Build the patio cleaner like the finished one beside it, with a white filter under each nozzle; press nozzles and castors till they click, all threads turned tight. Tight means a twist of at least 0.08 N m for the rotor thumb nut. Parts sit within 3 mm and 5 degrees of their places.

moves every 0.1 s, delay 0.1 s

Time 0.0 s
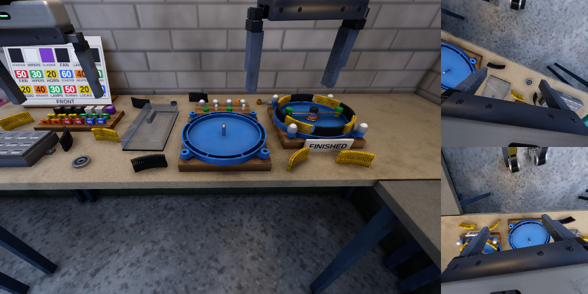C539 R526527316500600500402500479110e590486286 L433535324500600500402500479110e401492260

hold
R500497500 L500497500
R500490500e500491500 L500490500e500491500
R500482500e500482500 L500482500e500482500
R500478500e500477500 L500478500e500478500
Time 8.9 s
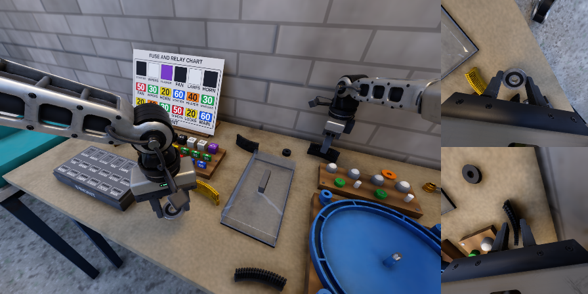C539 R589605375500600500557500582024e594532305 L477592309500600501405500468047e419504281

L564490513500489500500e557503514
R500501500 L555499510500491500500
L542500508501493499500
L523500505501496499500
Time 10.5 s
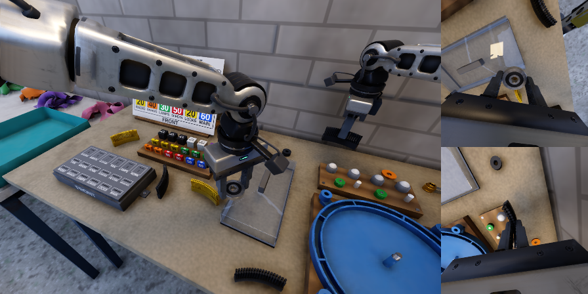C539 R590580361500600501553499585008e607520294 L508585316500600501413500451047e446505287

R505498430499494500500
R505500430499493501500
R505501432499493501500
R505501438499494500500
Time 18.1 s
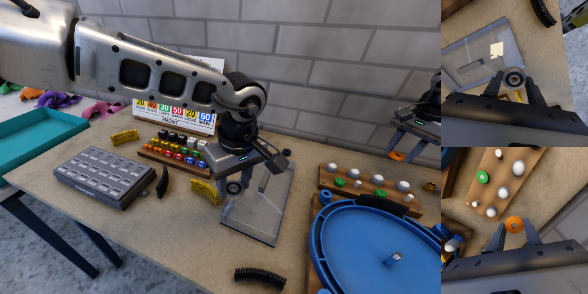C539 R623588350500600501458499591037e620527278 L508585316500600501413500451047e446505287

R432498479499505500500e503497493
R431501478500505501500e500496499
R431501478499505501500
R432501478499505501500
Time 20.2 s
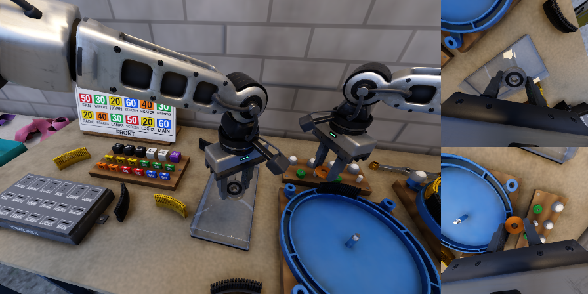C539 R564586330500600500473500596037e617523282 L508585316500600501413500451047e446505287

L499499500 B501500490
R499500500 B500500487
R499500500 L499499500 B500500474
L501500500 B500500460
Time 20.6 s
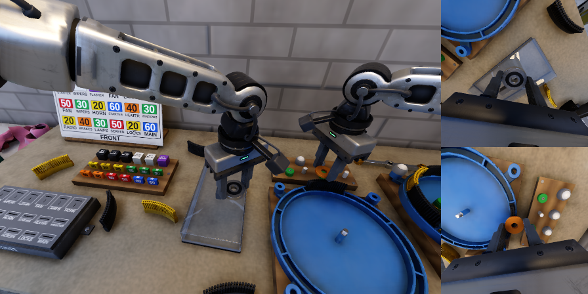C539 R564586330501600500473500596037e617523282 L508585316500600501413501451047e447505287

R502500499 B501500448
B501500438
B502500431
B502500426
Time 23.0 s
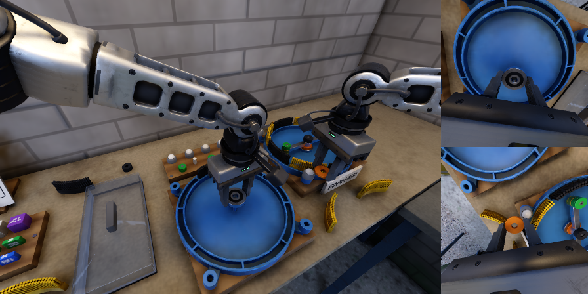C539 R563586330500600500473500596037e616523282 L509593316500600501413500451047e448509288

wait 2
L500500500
hold
L500501500
L500504500
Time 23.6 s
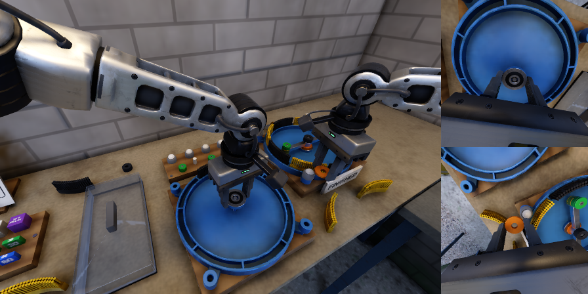C539 R563586330500600500473500596037e616523282 L509594316500600501413500451047e449509289

L500509500
L500516500
L500520500
L500516500500499500490
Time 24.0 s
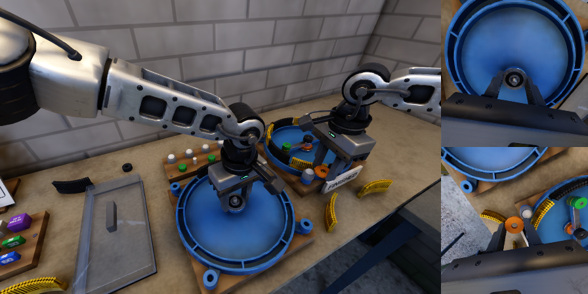C539 R563586330500600500473500596037e616523283 L509599316500600501413500451045e449512289

L500509500500499500513
L500504500
hold
hold
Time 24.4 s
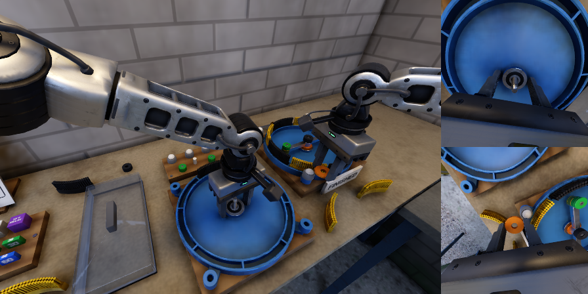C539 R563586330500600500473500596037e616523282 L509603316500600501413500450058e450514290

L500498500
L500492500
L500483500
L498469499500499500500
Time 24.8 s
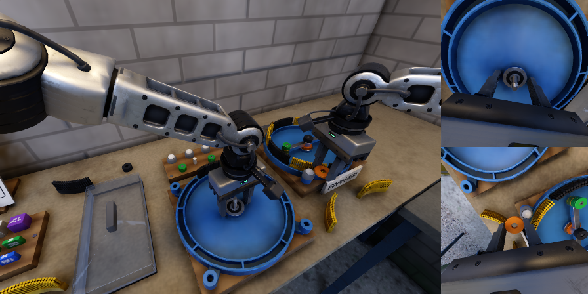C539 R563586330500600500473500596037e616523282 L509600316500600501413500450058e450514290

L494460497500496500465e490474491
L480467491500484500500e481469488
L465482483499470500500
L449494477499458500500
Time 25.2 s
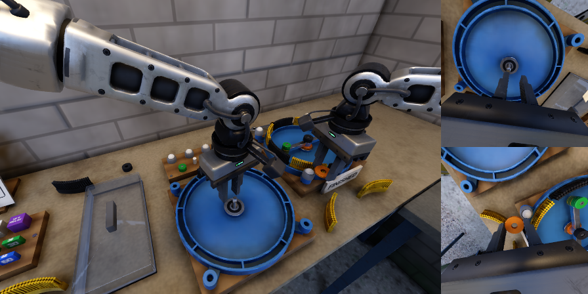C539 R563586330500600500473500596037e616523283 L503587313500600501422501437023e445504287

L440499472500451500500
L436500470500447500500e458468469
L436500470500446500500
L436500470499446500500e452484465
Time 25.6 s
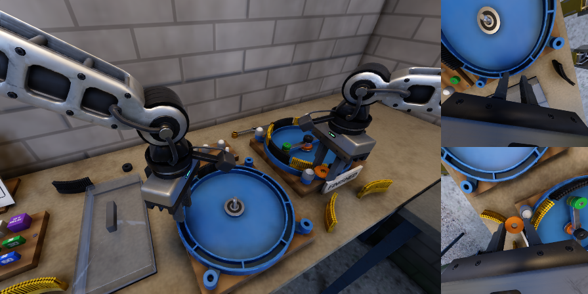C539 R563586330500600500473500596037e616523283 L478586301500600501483501401023e427491276

L436500470499447500500e436504465
L436500470499447500500e426523460
L435500471500446501500e428530450
L434501471500446501500
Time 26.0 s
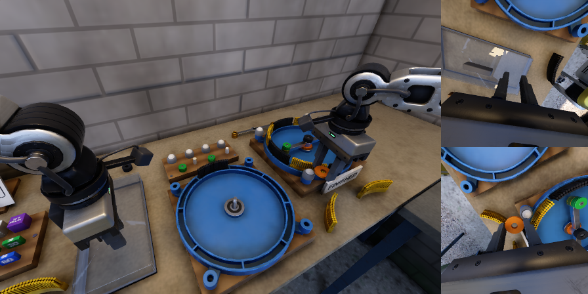C539 R563586330500600500473500596037e617523282 L452585288501600500558500418023e402491260

L436500471499447501500
L443500473499452501500e458539432
L449500477499458501500e464558434
L450501479499460501500e474572435
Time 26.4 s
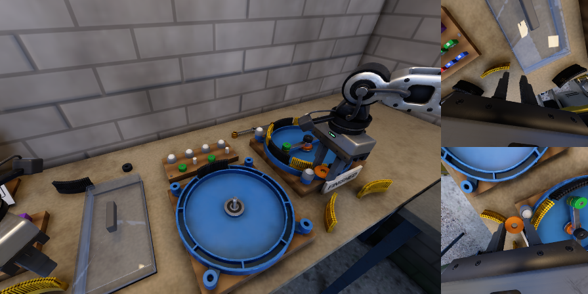C539 R563586330500600500473500596037e616523283 L427586276501600501598499478023e379505231

L452501480499461501500e487576441
L452501479499462502500e499571448
L449501477499459502500e511559453
L441501473498453501500e517540452
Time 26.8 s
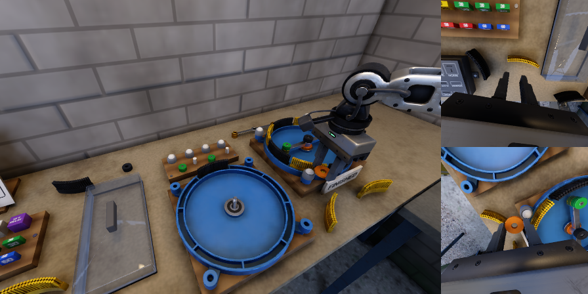C539 R563586330500600500473500596037e616523282 L407586267501600501594498534023e373536206

L446504475498457501500e516520460
L459512481498469502500e511502471
L476513489499482502500e507497483
L489508495499492501500e503498493
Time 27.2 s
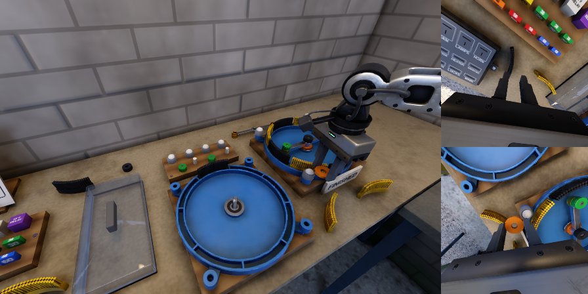C539 R563586330500600500473500596037e616523283 L389589258501600500564499577023e379547188

L496503499e500498499
hold
hold
hold
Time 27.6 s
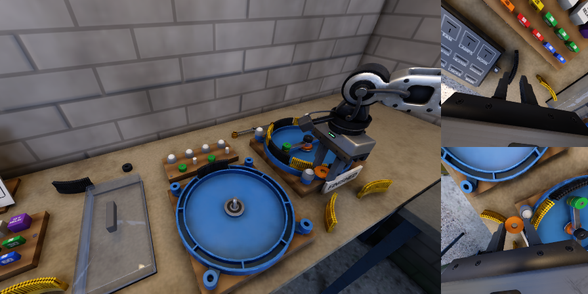C539 R563586330500600500473500596037e616523282 L387590258500600500561500580023e380546187

hold
R494499498 L502508500500502500500
R484499496 L504518499500504500500
R465499491 L502531499
R448500486 L500539500
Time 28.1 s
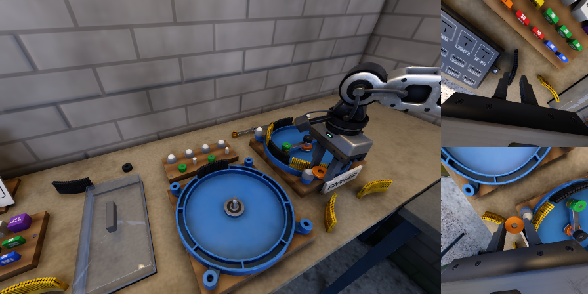C539 R560586330500600500473500596037e615522284 L388594257500600500563500578023e380546186

R437500483e466484534 L500530500
R433500482e458483536 L500515500501500500476
R432500482500501501500e452485535 L500505500
R433500483e447488532 L500502500500500500500
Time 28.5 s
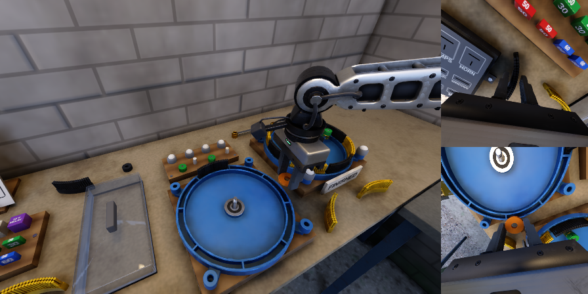C539 R536586323501600500473500596037e601516297 L388606257500600500564500577015e380545186

R443500485e453490524
R456500489
R475500494
R490499498
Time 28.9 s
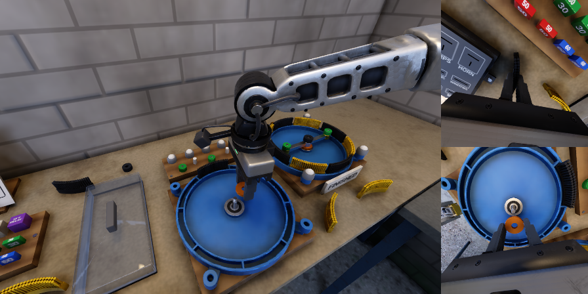C539 R512586316501600500473500596037e581512308 L388606258500600500564500577008e380545186

hold
hold
hold
R500509501
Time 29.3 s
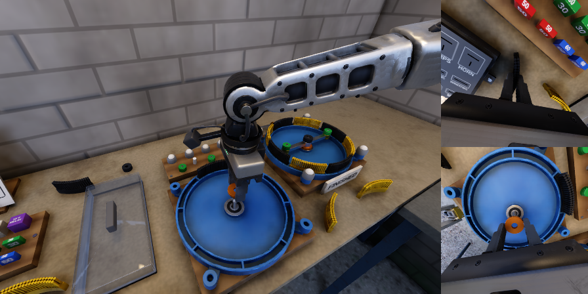C539 R509585316500600500473500596037e578512309 L388606258500600500564500577008e380545186

R499517501
R499519501
R499516501
R500511500
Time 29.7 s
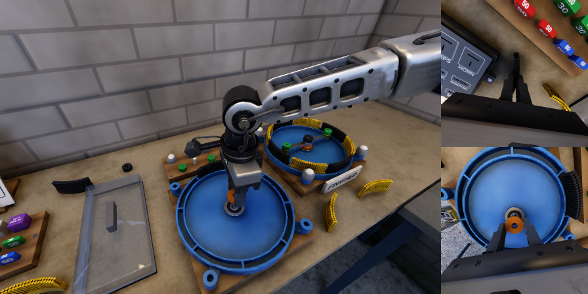C539 R509592316500600500473500596037e577514310 L388606258500600500564500577008e380545186

R500506500
R500502500
hold
hold
R500505500
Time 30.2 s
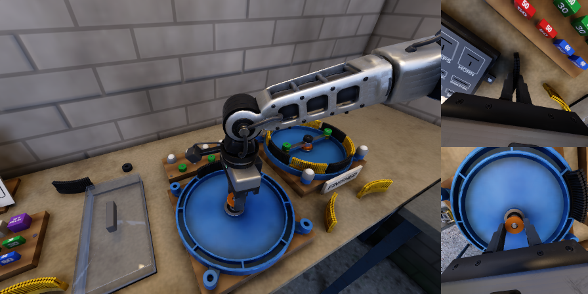C539 R509594316500600500473500596037e577516311 L388606258500600500564500577008e380545186

R500510500
R500514500
R500516500
R500511500
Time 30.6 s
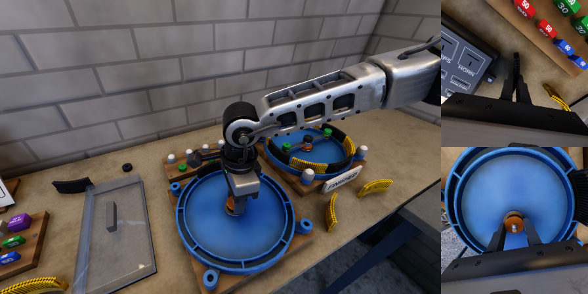C539 R509598316500600500473500596037e577518311 L388606258500600500564500577008e380545186

R500504500500500500510
hold
hold
hold
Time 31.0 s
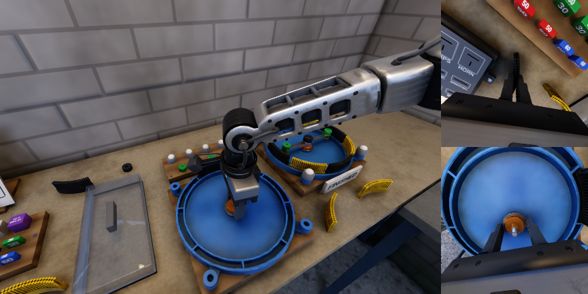C539 R509600316500600500473500596047e576519312 L388606258500600500564500577008e380545186

R500498500
R500492500
R500483501
R503471501e509483493
R510464502500500500477e514482490
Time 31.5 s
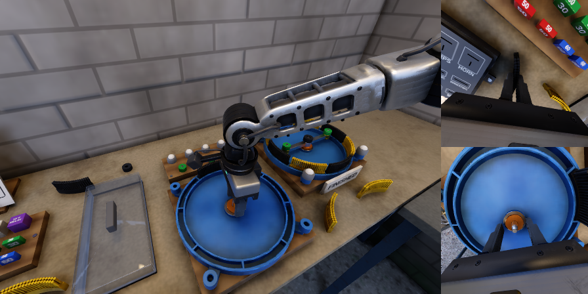C539 R509597316500600500473500596047e577518311 L388606258500600500564500577008e380545186

R527473506e530490485
R546488510e544500479
R560497512e553507471
R566500513e555512465
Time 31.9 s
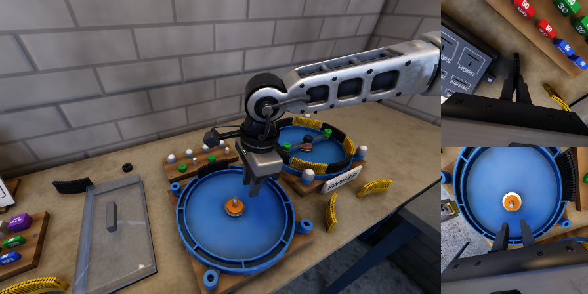C539 R520586318500600500473500596024e589513305 L388606258500600500564500577008e380545186

R569500513e551516461
R570500514e544516459
R569501514
R569500515
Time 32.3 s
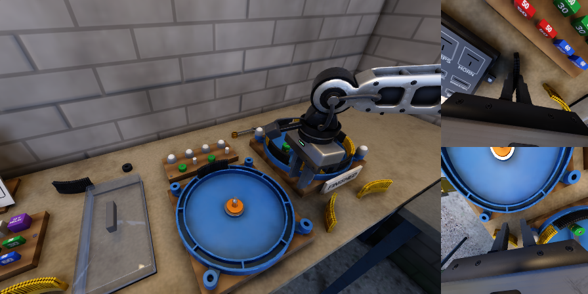C539 R549586324499600500473500596024e611519289 L388606258500600500564500577008e380545186

R569500514
R570500515
R570500515
R569501515
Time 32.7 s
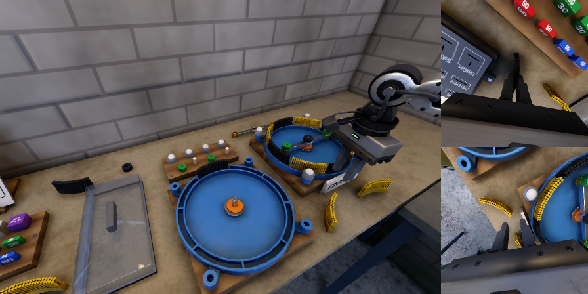C539 R578586330499600500473500596024e622528273 L388606258500600500564500577008e380545186

R562503513
R552506511
R533509507
R514511504
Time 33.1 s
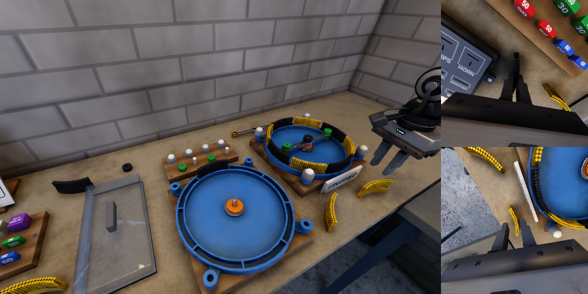C539 R604587335499600500473500596024e625532266 L388606258500600500564500577008e380545186

R504508502
hold
hold
R499500501
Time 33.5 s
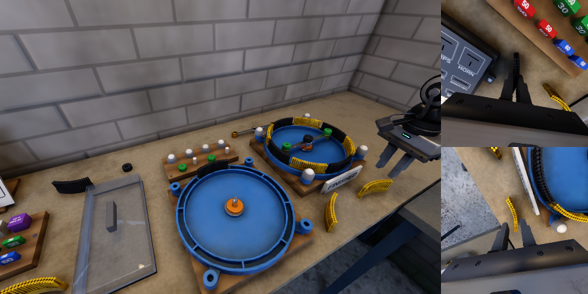C539 R608590336500600500473500596024e625532266 L388606258500600500564500577008e380545186

R499502501 L500500499
R499508500 L500494499
R500516500 L500485500
R500530500 L503465502500501500500
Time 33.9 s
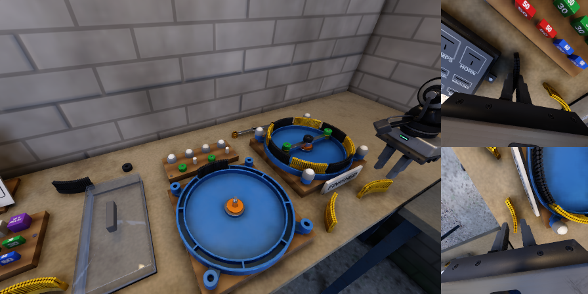C539 R608593336500600500473500596024e625532266 L388604257500600500564500577008e380545186

R500539500 L509448504500504500500
R500531499 L524445510500511500500
R501516500500501500476 L540454516499518500500
L551472524499523500500
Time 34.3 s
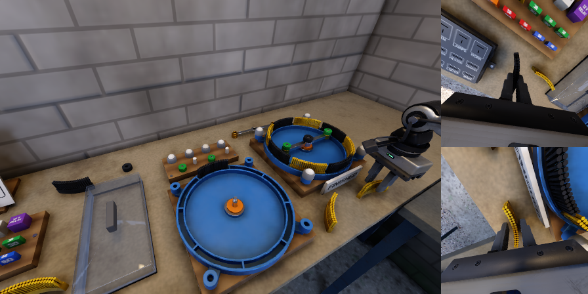C539 R608606336500600500473500596024e625533268 L395584260500600501572500570008e378543189

R500501500 L556489530500525500500
L558498534500526499500
R500500500 L559500534500526499500e501460575
L560501532500526499500e512460577
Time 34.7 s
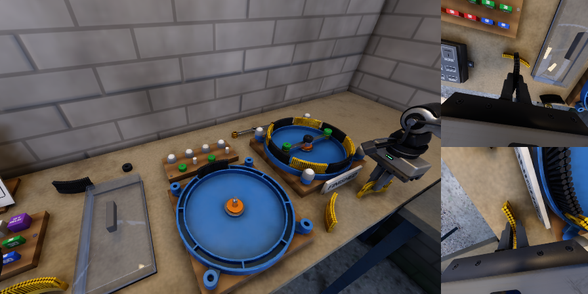C539 R608606336500600500474500597008e625533269 L418579273499600500592501539008e372530214

L560500528500526499500
L561501523500527499500
L562501519501527499500
L563501515501527499500e542483561
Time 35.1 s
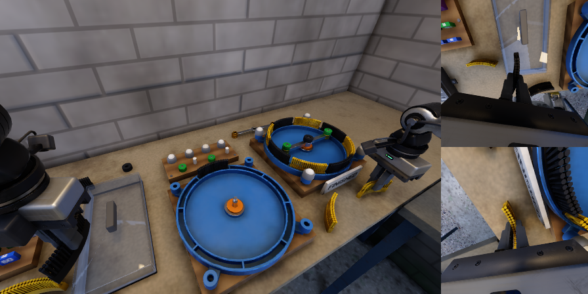C539 R608606336500600500474500597008e625533268 L444579284499600499600501502008e380515246

L564500513500526499500
L565500509500526499500
L565501505500527499500
L566501500500527499500
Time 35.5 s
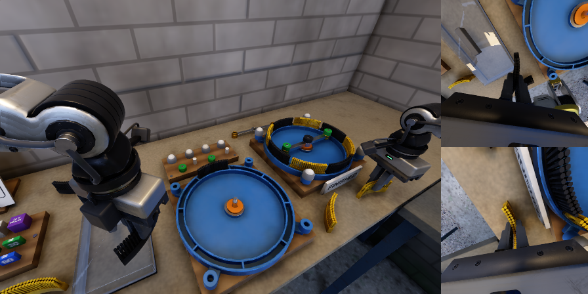C539 R608606336500600500474500597008e625533269 L470579289499600500593501464008e399510271

L567500496500526499500e561498532
L568500493501526499500e564500526
L568500493501527499500e565502520
L566501495500526499500
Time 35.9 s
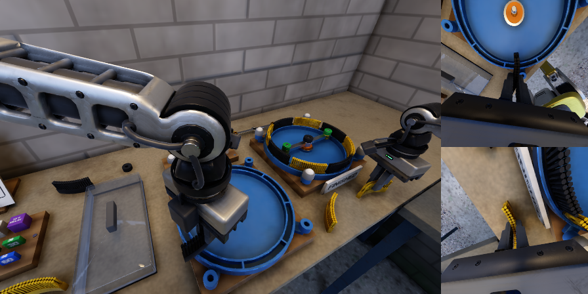C539 R608606336500600500474500597008e625533269 L498579287499600500573501431008e425510285

L562501498500524499500
L548500500500519499500
L531500502500513499500
L514500502501506499500
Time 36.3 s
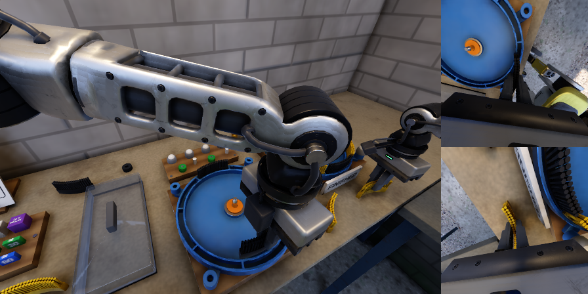C539 R608606336500600500474500597008e624533269 L521580286499600500548500412008e449512290

L505500501
L501500501
L500500501500500500500
L500501501
